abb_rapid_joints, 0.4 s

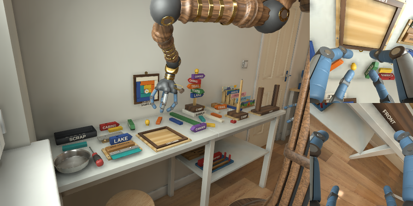R joints 60 -16 14 115 43 -91 14, 324 -541 821, 63 9 -77, 12 -99 -1, 195, tips 0 -110 179, 109 0 179, 0 109 179, -109 0 179. L joints 87 93 -120 124 61 -66 22, 478 538 988, 12 19 -98, -92 40 -3, 61, tips 0 41 179, 41 0 179, 0 -40 179, -40 0 179. Torso joints 476. Base. Camera -489 990 1309, 89 -37 -26, -39 -92 1
T_ROB_R: MoveAbsJ [60.2,-16.5,14.2,115.2,43.1,-91.4,13.7], vmax, fine, tool0;
T_ROB_R: g_MoveTo 195.4;
T_ROB_R: Set_thumb [0.0,-109.6,178.9];
T_ROB_R: Set_index [109.4,0.0,179.0];
T_ROB_R: Set_middle [0.0,109.4,179.0];
T_ROB_R: Set_ring [-109.4,0.0,179.0];
T_ROB_L: MoveAbsJ [87.3,93.0,-119.9,124.3,60.7,-66.3,22.2], vmax, fine, tool0;
T_ROB_L: g_MoveTo 61.3;
T_ROB_L: Set_thumb [0.0,40.6,179.2];
T_ROB_L: Set_index [40.6,-0.3,178.6];
T_ROB_L: Set_middle [-0.1,-40.3,179.1];
T_ROB_L: Set_ring [-40.4,0.4,178.7];
Set_torso [476.1];
Set_base [0.0,0.0,0.0];

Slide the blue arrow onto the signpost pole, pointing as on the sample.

T_ROB_R: MoveAbsJ [60.2,-16.5,14.1,115.2,43.0,-91.5,13.7], vmax, fine, tool0;
T_ROB_L: MoveAbsJ [87.7,94.6,-123.5,112.8,65.3,-62.5,6.1], vmax, fine, tool0;
T_ROB_L: g_MoveTo 61.2;
T_ROB_L: Set_thumb [0.0,40.7,179.2];
T_ROB_L: Set_index [40.7,-0.4,178.6];
T_ROB_L: Set_middle [-0.1,-40.1,179.2];
T_ROB_L: Set_ring [-40.9,0.4,178.7];
Set_torso [475.0];
Set_base [0.0,0.1,0.0];
